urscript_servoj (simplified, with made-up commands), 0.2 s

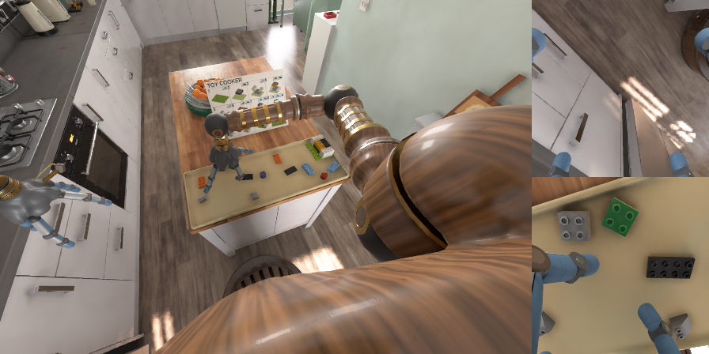R joints 36 76 -101 111 -106 84 53, 586 -68 66, -1 0 -100, -91 -42 1, 69, tips 0 -44 177, 146 0 157, 0 44 177, -141 0 162. L joints 75 106 -112 110 98 -64 120, 579 504 162, 0 0 -100, 0 -100 0, 195, tips 0 110 179, 110 0 179, 0 -110 179, -110 0 179. Torso joints 436. Camera 100 -26 766, 48 -22 -85, -42 -91 0
right: servoj([0.6275, 1.3333, -1.7682, 1.9398, -1.8586, 1.4736, 0.9166])
right: rq_move(165)
right: set_thumb([0.000, -0.044, 0.177])
right: set_index([0.146, 0.000, 0.157])
right: set_middle([0.000, 0.044, 0.177])
right: set_ring([-0.141, 0.000, 0.162])
left: servoj([1.3130, 1.8484, -1.9566, 1.9175, 1.7182, -1.1217, 2.0882])
left: rq_move(0)
left: set_thumb([0.000, 0.110, 0.179])
left: set_index([0.110, 0.000, 0.179])
left: set_middle([0.000, -0.110, 0.179])
left: set_ring([-0.110, 0.000, 0.179])
set_torso([0.436])

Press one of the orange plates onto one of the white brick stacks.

right: servoj([0.5749, 1.3423, -1.7691, 1.9019, -1.8468, 1.4614, 0.7998])
right: rq_move(176)
right: set_thumb([0.000, -0.039, 0.171])
right: set_middle([0.000, 0.040, 0.171])
right: set_ring([-0.146, 0.000, 0.158])
